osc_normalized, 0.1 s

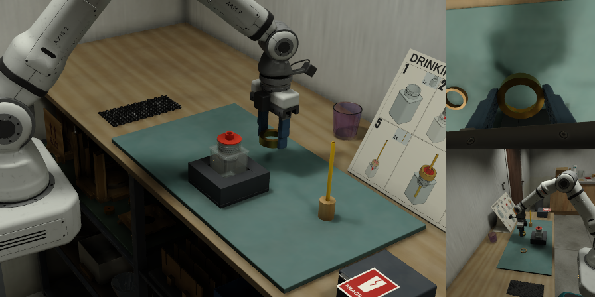R 600 -131 84, 0 0 -100, 11 -99 0, 57. Camera -199 -1334 853, 43 76 -49, 88 -48 2

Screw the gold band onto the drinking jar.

[-0.082, -0.021, 0.112, 0.000, 0.000, 0.000, 0.15]
